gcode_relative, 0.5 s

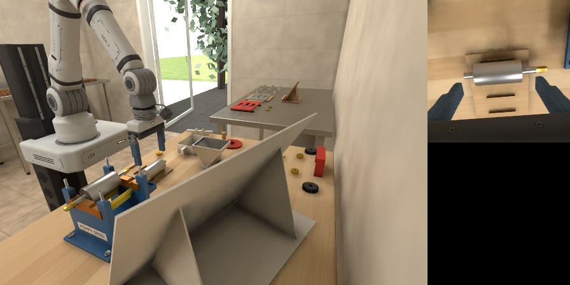R 482 -55 933, 0 0 -100, -3 -100 0, 102. Base. Camera 935 -554 1245, -39 83 -39, 91 41 -2

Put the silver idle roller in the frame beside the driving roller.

G91 G1 X1.5 Y1.0 Z-15.3 A0.0 B0.4 C0.0 S101.8
